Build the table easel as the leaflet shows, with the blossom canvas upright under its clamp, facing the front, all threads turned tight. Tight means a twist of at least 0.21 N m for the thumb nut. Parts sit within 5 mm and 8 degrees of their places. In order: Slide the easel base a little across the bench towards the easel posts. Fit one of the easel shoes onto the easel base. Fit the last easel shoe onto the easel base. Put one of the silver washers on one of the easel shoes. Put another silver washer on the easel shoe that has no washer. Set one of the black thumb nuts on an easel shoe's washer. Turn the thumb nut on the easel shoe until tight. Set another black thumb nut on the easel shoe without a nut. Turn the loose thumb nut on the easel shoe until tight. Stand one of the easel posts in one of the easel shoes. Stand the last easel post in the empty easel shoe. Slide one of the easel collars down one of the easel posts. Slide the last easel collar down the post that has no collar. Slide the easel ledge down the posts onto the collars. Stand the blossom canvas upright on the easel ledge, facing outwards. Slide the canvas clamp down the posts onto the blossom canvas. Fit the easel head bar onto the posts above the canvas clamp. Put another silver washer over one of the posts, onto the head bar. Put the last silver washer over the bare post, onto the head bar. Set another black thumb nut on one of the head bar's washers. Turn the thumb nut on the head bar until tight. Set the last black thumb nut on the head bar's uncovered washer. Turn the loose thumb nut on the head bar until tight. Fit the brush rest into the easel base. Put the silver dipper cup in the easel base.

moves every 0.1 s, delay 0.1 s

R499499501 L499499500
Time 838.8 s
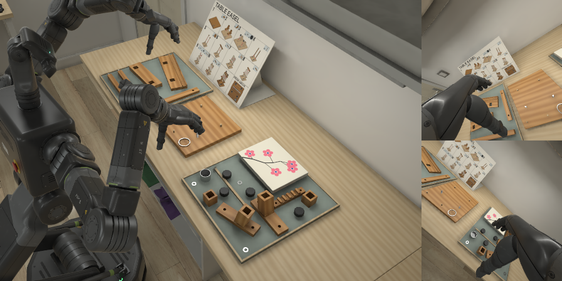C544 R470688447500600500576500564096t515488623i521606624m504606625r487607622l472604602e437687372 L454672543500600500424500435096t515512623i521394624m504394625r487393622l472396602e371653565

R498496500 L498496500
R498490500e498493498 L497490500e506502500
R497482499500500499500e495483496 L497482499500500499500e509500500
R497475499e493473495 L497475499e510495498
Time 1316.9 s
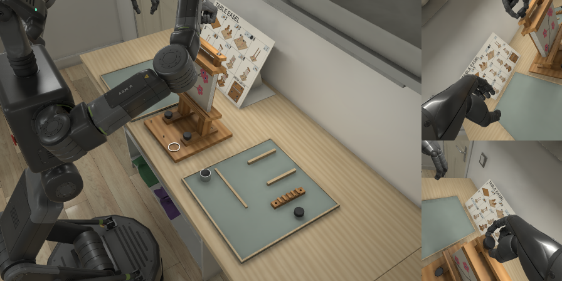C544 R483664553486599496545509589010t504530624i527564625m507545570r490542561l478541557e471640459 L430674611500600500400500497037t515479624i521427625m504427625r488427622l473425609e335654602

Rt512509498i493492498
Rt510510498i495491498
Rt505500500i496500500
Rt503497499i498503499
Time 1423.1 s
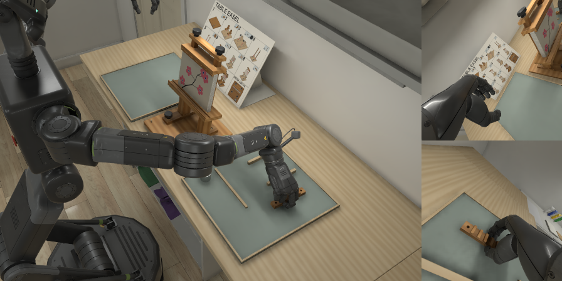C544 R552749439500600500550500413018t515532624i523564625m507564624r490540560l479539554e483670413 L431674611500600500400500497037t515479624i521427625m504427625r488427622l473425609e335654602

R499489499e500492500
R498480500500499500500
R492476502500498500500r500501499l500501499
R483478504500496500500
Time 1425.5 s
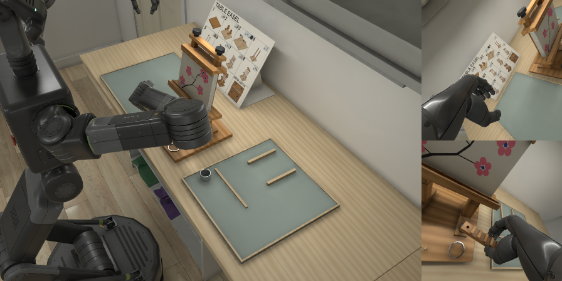C544 R468726489502600498597499524018t515531624i523564625m507564624r490542556l478542551e481650421 L430674611500600500400500497037t515479624i521427625m504427625r488427622l473425609e335654602

R461512545500483501500e497507558
R464514544500485501500e493510557
R470516541501488500500e493513549
R476517534501490500500e492514540
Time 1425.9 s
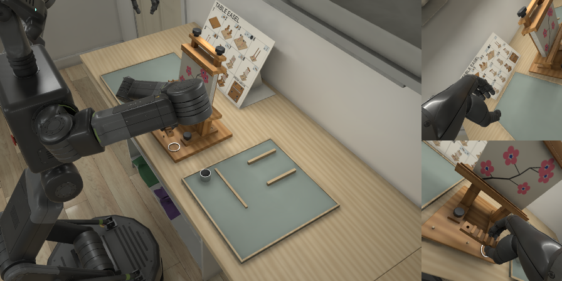C544 R453731506502600497589500546018t515531624i523564625m507564624r490542556l478542551e480652443 L430674611500600500400500497037t515479624i521427625m504427625r488427622l473425609e335654602

R484516525501493500500e494513528
R490513516500495500500
R496508507
hold
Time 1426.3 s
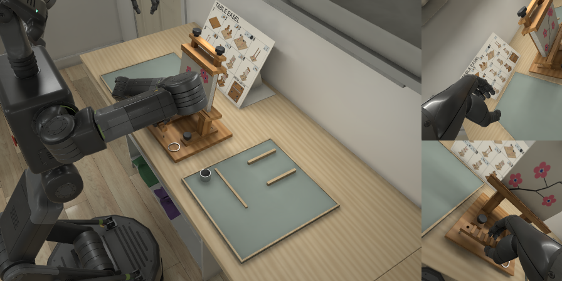C544 R446737517502600497584500555018t515531624i523564625m507564624r490542556l478542551e478657455 L430675611500600500400500497037t515479624i521427625m504427625r488427622l473425609e335655602

R500499499501500500500
hold
hold
R500501499
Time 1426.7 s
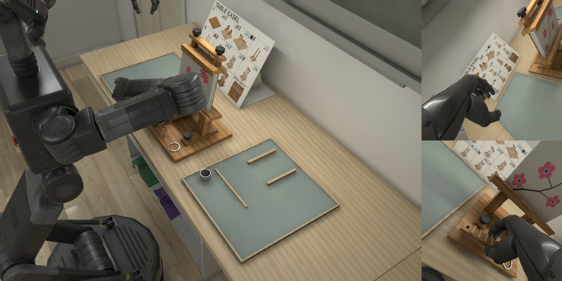C544 R446738518502600498583499555018t515531624i523564625m507564624r490542556l478542551e477658456 L430674611500600500400500498037t515479624i521427625m504427625r488427622l473425609e335655602

R500503498501499501500
R500505498502499501500
R500505497
R500505498502500500500
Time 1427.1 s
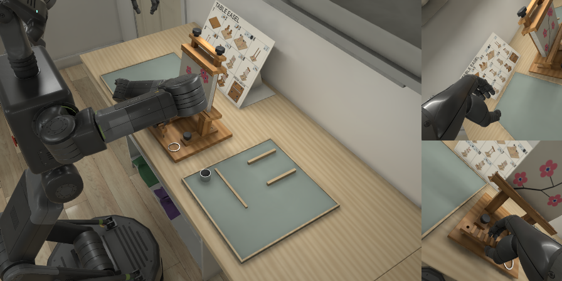C544 R446739518501600499583500556018t515531624i523564625m507564624r490542556l478542551e478659455 L430674611500600500400500497037t515479624i521427625m504427625r488427622l473425609e335655602

R500506498502500501500
R500506498502500501500
R500506498502499501500
R500505498502499500500
